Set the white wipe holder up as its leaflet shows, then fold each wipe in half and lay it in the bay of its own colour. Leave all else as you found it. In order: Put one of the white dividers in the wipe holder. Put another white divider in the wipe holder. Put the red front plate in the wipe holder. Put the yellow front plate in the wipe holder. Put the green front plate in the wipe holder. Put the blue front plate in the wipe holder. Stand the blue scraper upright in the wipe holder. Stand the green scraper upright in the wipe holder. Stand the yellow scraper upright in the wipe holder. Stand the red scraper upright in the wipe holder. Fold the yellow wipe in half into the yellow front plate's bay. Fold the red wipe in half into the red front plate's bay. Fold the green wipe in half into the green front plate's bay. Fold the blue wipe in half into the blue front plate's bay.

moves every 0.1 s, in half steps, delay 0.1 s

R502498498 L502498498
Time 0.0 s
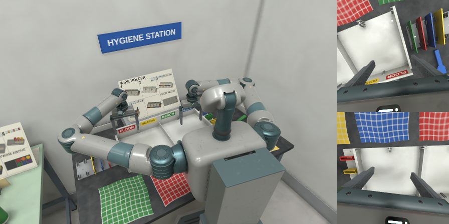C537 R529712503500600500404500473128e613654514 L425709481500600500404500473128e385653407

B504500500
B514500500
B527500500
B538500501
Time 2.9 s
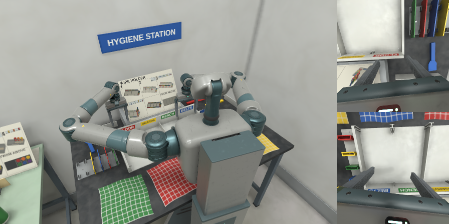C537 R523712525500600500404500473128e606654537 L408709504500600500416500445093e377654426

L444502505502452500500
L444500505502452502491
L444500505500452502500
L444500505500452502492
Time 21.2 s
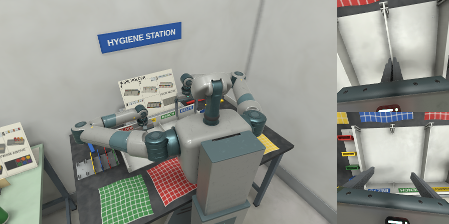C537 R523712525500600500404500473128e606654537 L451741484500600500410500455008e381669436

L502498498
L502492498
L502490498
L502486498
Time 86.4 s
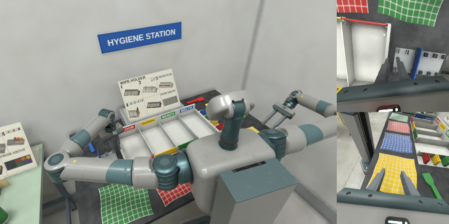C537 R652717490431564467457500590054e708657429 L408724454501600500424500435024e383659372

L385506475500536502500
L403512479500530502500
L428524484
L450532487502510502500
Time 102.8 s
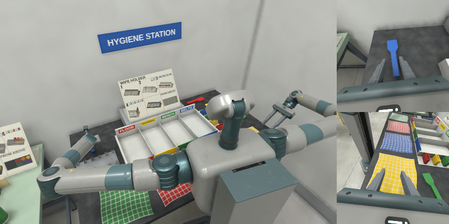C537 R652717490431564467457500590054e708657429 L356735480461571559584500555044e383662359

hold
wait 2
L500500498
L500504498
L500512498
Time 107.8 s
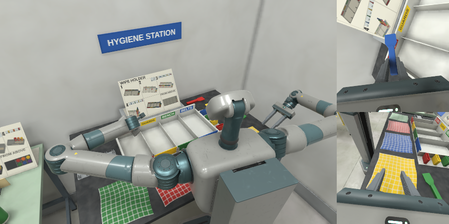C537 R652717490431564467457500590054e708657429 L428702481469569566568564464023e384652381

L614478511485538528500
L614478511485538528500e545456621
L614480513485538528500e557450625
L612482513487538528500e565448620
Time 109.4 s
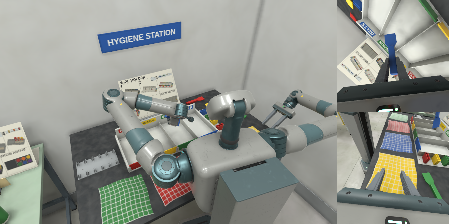C537 R652717490431564467457500590054e708657429 L496695495478569569469562428023e429627447

L599496523491538532500
L599494525491538532500
L597496525493538532500
L597494525493538530500
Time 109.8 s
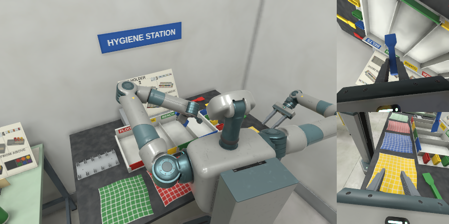C537 R652717490431564467457500590054e708657429 L511695500479569569444550434023e445621454

L597494523493538530500
L597494523491538530500
L597496523491538530500
L597496525491538532500
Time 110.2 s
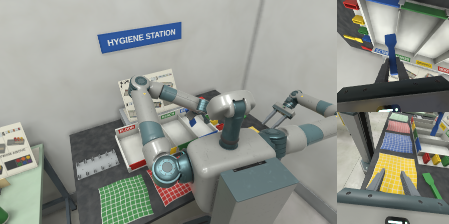C537 R652717490431564467457500590054e708657429 L527694504482569570424535446023e460618459

L599496525493540532500
L599496525493540532500
L597496523493538530500
L589496522493534528500
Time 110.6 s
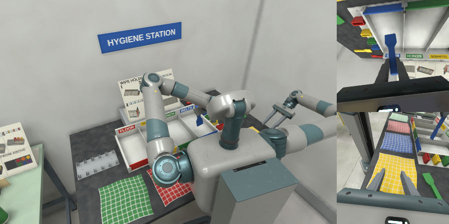C537 R652717490431564467457500590054e708657429 L543694509484570570409518462023e474615461

L579494518493532524500
L556496513494524518500
L534496507
hold
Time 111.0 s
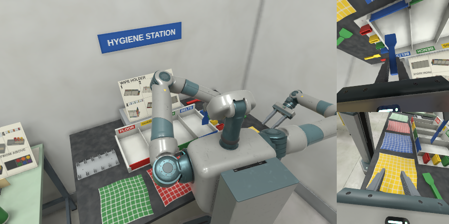C537 R652717490431564467457500590054e708657429 L556694512486571569402502478023e486614462

hold
hold
hold
L500498496500500502500
hold
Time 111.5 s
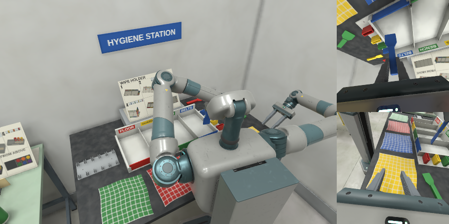C537 R652717490431564467457500590054e708657429 L558694513487571569402501481023e488614462

B503495503
B508485509
B514474517
B520465523
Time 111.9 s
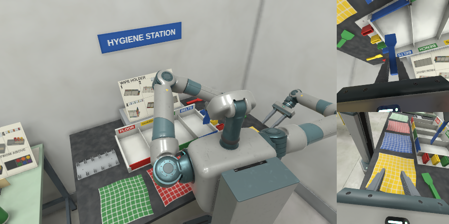C537 R652717492431564466456500590054e709657433 L558693514486570570402500480023e489614463

B525456527
B528450531
B531446535
B532445536
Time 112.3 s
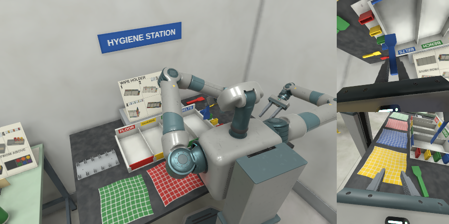C537 R657718515434564461449500586054e717657459 L561694530480571568404500472023e496614473

B532444536
B531446535
B529450532
B525457528
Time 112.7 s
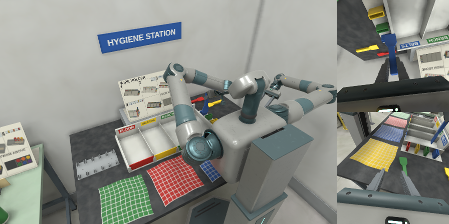C537 R658717545439564454440500580054e724657496 L562694549473571565407500462023e503614486

B520465523
B514474517
B508484510
hold
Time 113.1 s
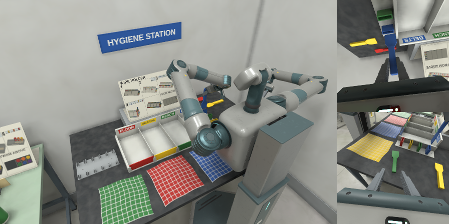C537 R658718565442564449434500575054e727657520 L561694563469571563410500456023e506613495

hold
hold
hold
hold
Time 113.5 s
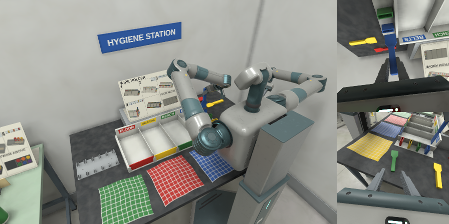C537 R658717566442564449434500575054e728657522 L561693563468571563411500455023e507613496

hold
hold
hold
hold
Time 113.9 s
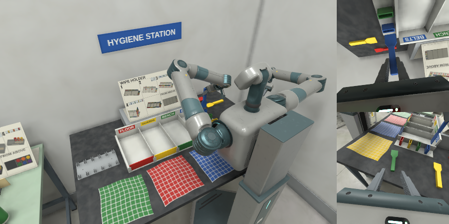C537 R658718567442564449434500575054e727657523 L561694564468571563411500455023e507614496

hold
hold
hold
L500502498
L500508498
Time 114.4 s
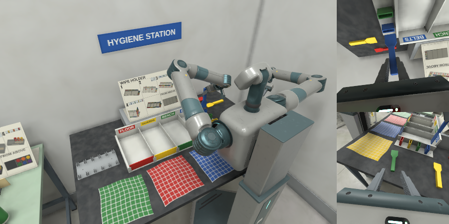C537 R658717567442564449434500575054e727657523 L561694564468571563411500455023e507614496

L502516500
L502522500
L504526502
L504526502
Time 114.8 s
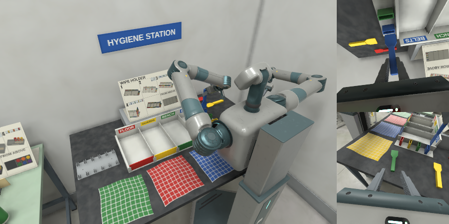C537 R658717567442564449434500575054e727657523 L561697564468571563411500455023e508615497

L504524502
L502518500
hold
hold
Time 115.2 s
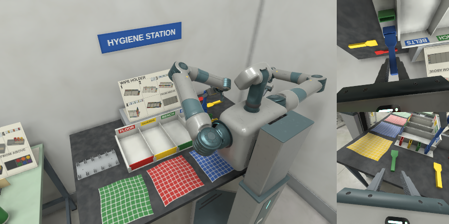C537 R658717567442564449434500575054e727657523 L562701565468571563411500455023e509618498

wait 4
L498498496
hold
hold
hold
L500498498500502500500
hold
L498502500
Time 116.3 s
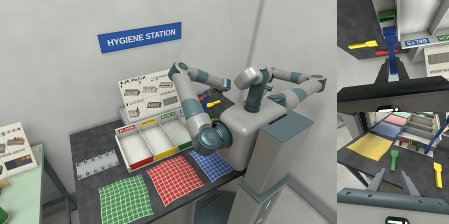C537 R658717567442564449434500575054e727657523 L562701565468571563410500456023e509618498

L498506500
L498510500
L500512498
L500514496
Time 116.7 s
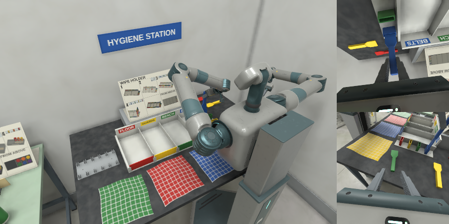C537 R658717567442564449434500575054e727657523 L561702565469571563410500456023e508619499

L500518496
L500522496
L500526498
L498530498
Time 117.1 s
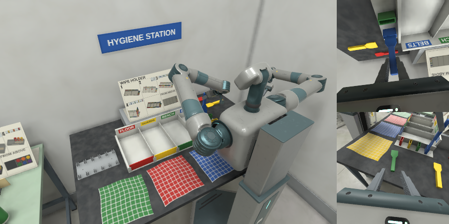C537 R658717567442564449434500575054e727657523 L562706565469571563410500456023e509621499

L498532498500500498500
L498530496
L500526496
L500522496
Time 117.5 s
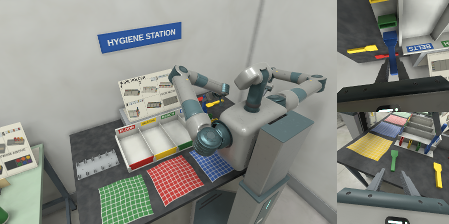C537 R658717567442564449434500575054e727657523 L561711565469571563410500456023e509624501

L500518496
L500512496
L500508496
hold
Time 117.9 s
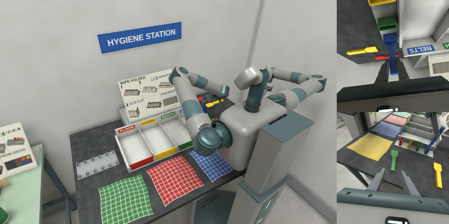C537 R658717566442564449434500575054e727657523 L562713565469571564410500456023e509626501

hold
L498504498500500500523
L500500498
L500490498
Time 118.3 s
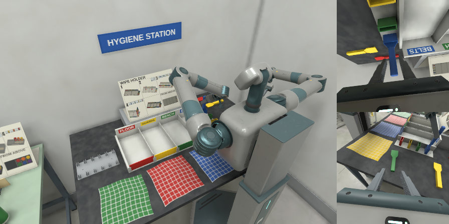C537 R658717567442564449434500575054e727657523 L561714565469571564410500456046e509627501

L504484490
L507474478
L513464468
L519452457
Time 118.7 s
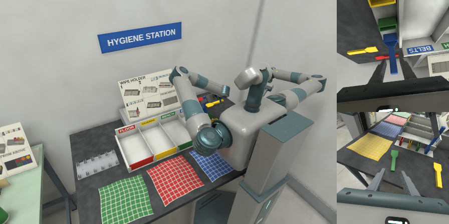C537 R658717567442564449434500575054e727657523 L562712564469570564410500456046e510626501

L519446447498500500500
L510446438496500498500
L494454428492500496500
L466466417488498492500
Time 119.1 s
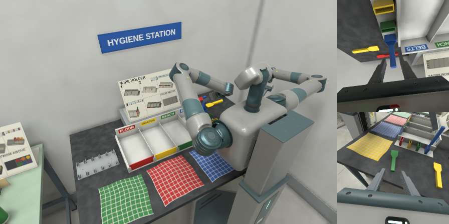C537 R658717567442564449434500575054e727657523 L565704556470571563410500456046e510620499

L439478406484498490500
L421488396478496489500
L413492390476496489500
L409494390476496489500
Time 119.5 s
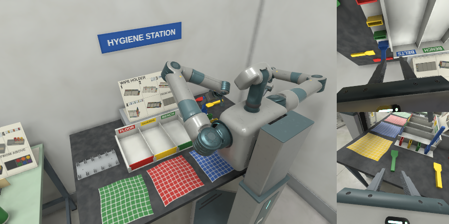C537 R658717567442564449434500575054e727657523 L556700541473578556411501455046e499615493

L407498392476496489500
L401504399478496489500e380500423
L395510403478496489500e378508415
L394514409478498489500e379510405
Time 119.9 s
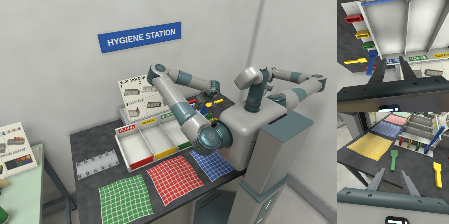C537 R658717567442564449434500575054e727657523 L541700525477586546411501454046e480614483

L394514411480498491503e379518399
L396516413480498491500e385524393
L394516411480496491500e391530385
L394516411480496491500e395532375
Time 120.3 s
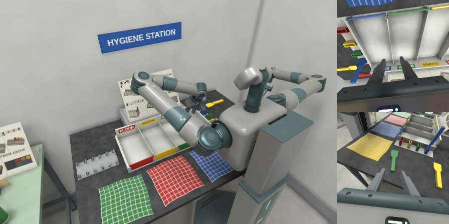C537 R658717567442564449434500575054e727657523 L525702511482592536412501453049e460616467

L394516411480496491500e402532367
L394514411480496491500
L392514411480498491500
L394514411480498491500
